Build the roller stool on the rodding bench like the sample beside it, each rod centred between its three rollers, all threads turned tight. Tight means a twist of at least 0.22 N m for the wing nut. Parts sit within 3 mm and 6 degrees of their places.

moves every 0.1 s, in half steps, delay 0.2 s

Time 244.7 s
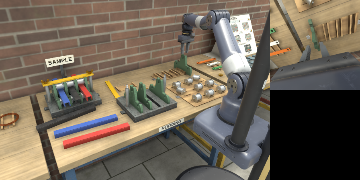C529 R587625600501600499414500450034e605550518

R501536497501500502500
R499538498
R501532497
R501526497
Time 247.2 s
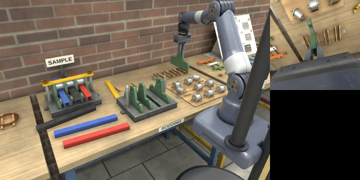C529 R575618581500600499414500450014e602537505

R451448417
R450448415
R450450415497500499500
R451450417
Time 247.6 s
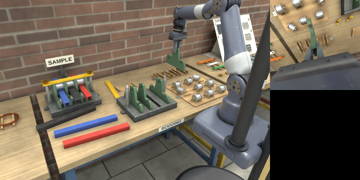C529 R564609562500600499414499450014e600528491

R451450417
R450450415
R449454413
R448458416498498501500
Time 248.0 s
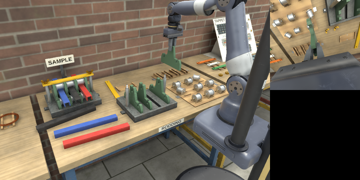C529 R553600544501600497413499450014e599522478

R447462414
R447466412499500498500
R448476411
R448486410
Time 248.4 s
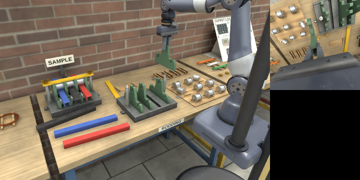C529 R541593525501600497414499449014e600519468

R449502413498500501500
R448518416
R456542428497500499500
R464562442
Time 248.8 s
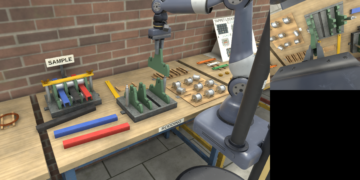C529 R529593505502600497414500450014e599517461

R476574456
R484576470499500498500
R493570484
R498556495
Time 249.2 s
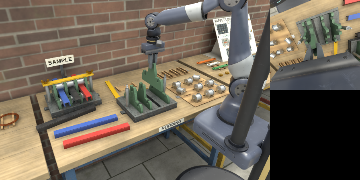C529 R522609493502600496414500450014e593519460

R501542497499500498500
R502530499
R502516499
hold
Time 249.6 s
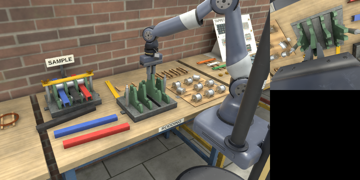C529 R521623492503600496414501450014e587521462

hold
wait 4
R504490500
hold
R504492500
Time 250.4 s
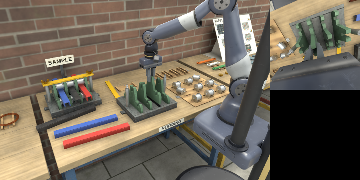C529 R521625492503600496414501450014e585522463

hold
hold
R504494498497500499500
R504498498
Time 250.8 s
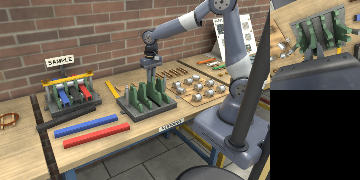C529 R521625492503600496414501450014e586522463

R503502501
R503504501
R502502504
R500500504
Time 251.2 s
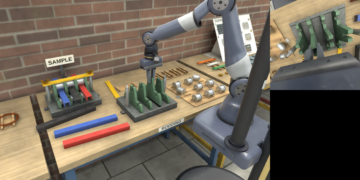C529 R521627492504600495414500450014e585522463

R501502502503500503500
R505506496506500504500
R506508493506500504500
R506506493506500504500
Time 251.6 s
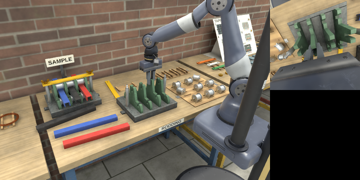C529 R521630492503600496414500450014e583523464

R506500495
hold
hold
R502498499500500500536
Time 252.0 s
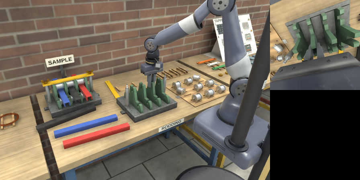C529 R522632491500600500414500450014e584523463

hold
hold
hold
hold
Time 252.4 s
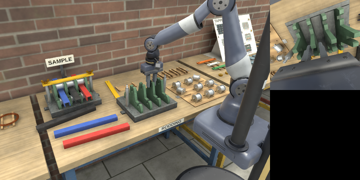C529 R521632491500600500414500450032e584522463

hold
R503496501
R503474501
R507448501
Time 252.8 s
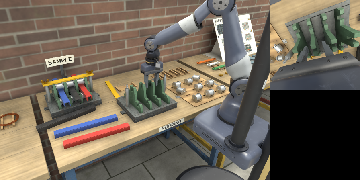C529 R521632491501600500414500450050e584523463

R522428510
R540420521500498500500
R566436534500492500500
R586462544500488500500
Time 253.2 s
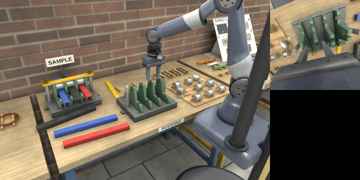C529 R524620493500600500414500449050e590520461

R596480551500488500500
R597492554500488500500
R597508553502488499500
R594524552502488499500
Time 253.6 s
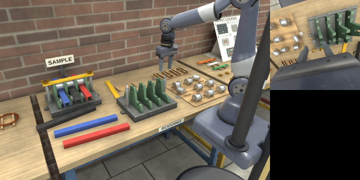C529 R543612503500600500418500442050e603516458

R585546547502488499500
R574566541502488499500
R554582530
R539590522499498498500
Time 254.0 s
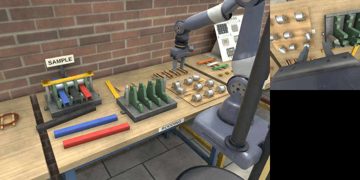C529 R562619513499600500424500435050e609515458

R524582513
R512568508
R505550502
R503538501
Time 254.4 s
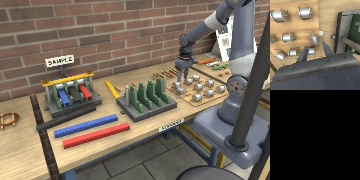C529 R569638518500600499425500434050e604518468

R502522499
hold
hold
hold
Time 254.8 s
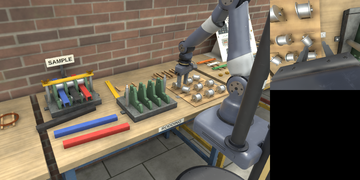C529 R569645518500600499425500434050e601520474

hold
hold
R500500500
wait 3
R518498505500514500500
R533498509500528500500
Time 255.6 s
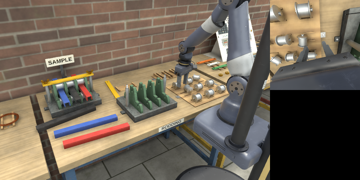C529 R569645518500600500425500434050e600520474

R540498510500534500500
R538498511500534500500
R536498512500532500500
R533498509500526500500
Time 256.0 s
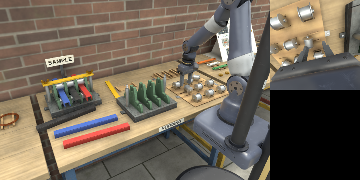C529 R576645520500600499413500450050e603520474

R520500506502516499500
hold
hold
hold
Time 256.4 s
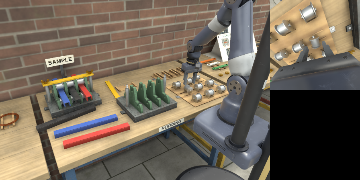C529 R581645522500600500406500465050e605519474

R502518499
R501538497498500501500
R499542498
R500536500
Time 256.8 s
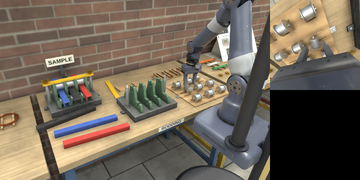C529 R581647522500600500407500464050e605520476

R502528499
R502522499
hold
hold
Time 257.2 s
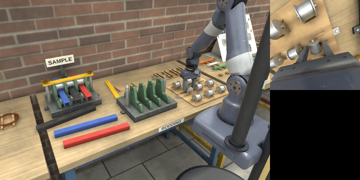C529 R581655521500600499406500465050e601523482

R502500499
hold
R500500500500498500460
R500498500500498500460
R502498499500500500460
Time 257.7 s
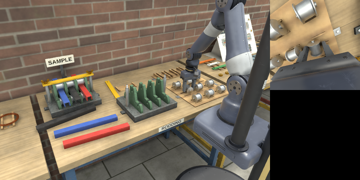C529 R581656521500600499407500465050e601524484

R502498499500500500464
hold
hold
R500496500
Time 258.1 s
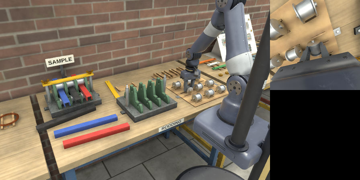C529 R581656521500600499407500464034e601524483

R500478500500502500500
R500456500500506500500
R494430496498516501500
R486412493496526500500
R473402488495532498500
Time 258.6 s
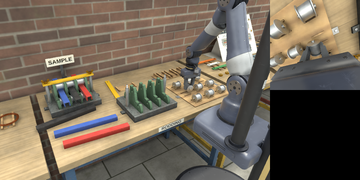C529 R581651522500600499406500466034e603522480

R458404484494536496500
R440412479492536497500
R427424476492534497500
R417436472494534496500
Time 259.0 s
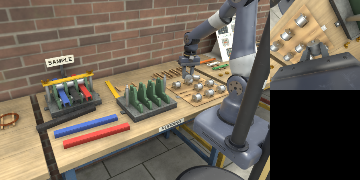C529 R575631519501600496401501488034e607517467

R410446471494536496500
R406456468494536496500
R402464468493534494500
R402472468495534494500
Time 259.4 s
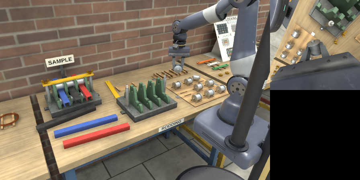C529 R557617513503600491401504515034e605517463

R402478468495534494500
R399484467494534492500
R397490468494534492500
R399502467496534491500
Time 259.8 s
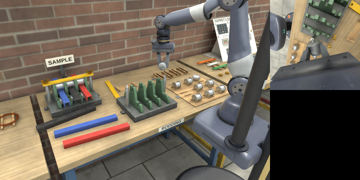C529 R535611506505599486409511539034e595519466

R404512467496534491500
R407530470495534489500
R415548473497532488500
R435566479499532487500
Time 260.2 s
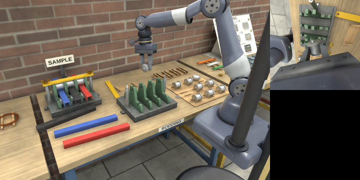C529 R513611498509598481423519561034e578527470

R458574486499530489500
R477568493500524491500
R489556496498518492500
R499542498500512496500
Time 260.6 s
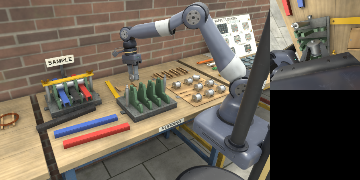C529 R498625493513596477442527577034e563539473

R502532499501508497500
R502516499
hold
hold
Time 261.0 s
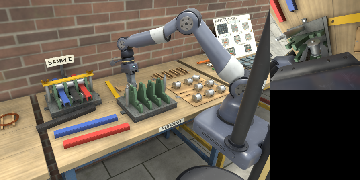C529 R496636493515596475452529583034e558544475

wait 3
R504496500
hold
R504496498
hold
